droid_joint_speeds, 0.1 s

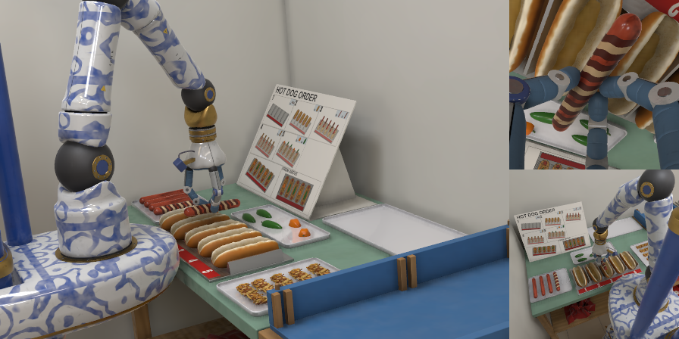R joints -24 12 -1 133 1 35 -68, 357 126 86, 0 0 -100, 0 100 0, 15, tips 0 -21 146, 8 9 142, -8 9 142. Torso joints 547. Base. Camera -301 -1544 609, 41 88 -24, 89 -44 -9

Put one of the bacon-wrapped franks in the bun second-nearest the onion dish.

[0.48, -0.19, -0.18, 0.25, 0.03, -0.06, -0.68, 1.00, 0.000, 0.000, 0.000, 0.000, 0.000, 0.000, 0.000, 0.000, 0.000, 0.000, 0.000, 0.000, 0.00]
